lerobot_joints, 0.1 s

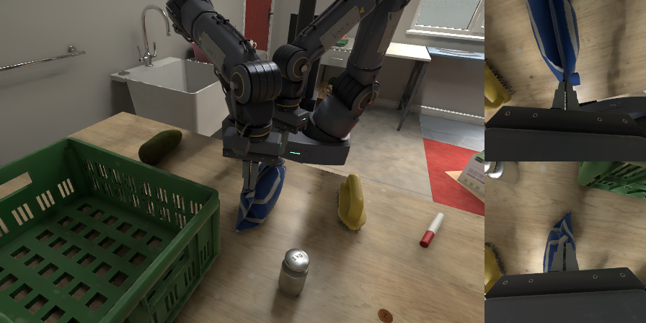R joints -10 53 30 73 -42 75 41, 525 3 110, 0 1 -100, 14 -99 -1, 3. L joints -41 28 -8 113 -16 52 19, 355 32 108, 0 0 -100, -44 -90 0, 2. Torso joints 535. Base. Camera 975 124 480, -79 -25 -56, -33 94 4
{"right_j1.pos": -10.3, "right_j2.pos": 52.9, "right_j3.pos": 29.7, "right_j4.pos": 73.3, "right_j5.pos": -41.7, "right_j6.pos": 74.9, "right_j7.pos": 40.9, "right_grip.pos": 2, "left_j1.pos": -41.3, "left_j2.pos": 27.7, "left_j3.pos": -8.1, "left_j4.pos": 112.6, "left_j5.pos": -16.5, "left_j6.pos": 52.5, "left_j7.pos": 19.1, "left_grip.pos": 2, "t1.pos": 535.0, "forward.pos": 0.0, "left.pos": 0.0, "turn_left.pos": 0.0}

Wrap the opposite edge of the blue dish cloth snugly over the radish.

{"right_j1.pos": -11.2, "right_j2.pos": 57.2, "right_j3.pos": 31.7, "right_j4.pos": 71.0, "right_j5.pos": -45.0, "right_j6.pos": 74.8, "right_j7.pos": 36.3, "right_grip.pos": 5, "left_j1.pos": -37.0, "left_j2.pos": 27.6, "left_j3.pos": -7.6, "left_j4.pos": 115.3, "left_j5.pos": -18.6, "left_j6.pos": 49.1, "left_j7.pos": 10.0, "left_grip.pos": 0, "t1.pos": 534.7, "forward.pos": -0.1, "left.pos": 0.0, "turn_left.pos": 0.0}
